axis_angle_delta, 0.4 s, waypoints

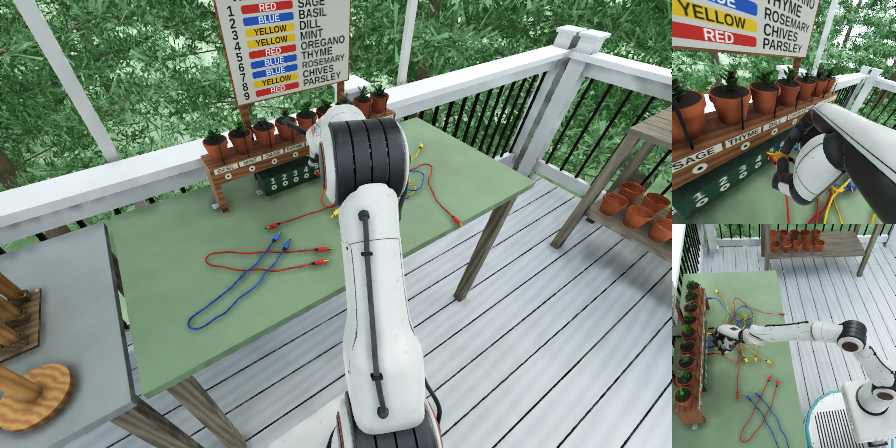R 818 -326 142, 46 11 -88, 51 -85 15, 0, tips 25 52 155, 26 79 156, 9 64 88, -14 62 79, -32 60 72. Base. Head -33 44. Camera 12 111 721, 60 -39 -69, -54 -84 0

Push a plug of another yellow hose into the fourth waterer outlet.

position: -0.2 -0.1 -2.3; rotation: -0.10 -0.06 -0.99 7.1; gripper: 0.0; thumb: 0.2 0.9 -0.5; index: 0.2 -0.8 -0.4; middle: 0.0 0.0 0.0; ring: -0.1 0.0 0.0; little: 0.0 0.0 0.0
base: 0.0 0.0 0.0
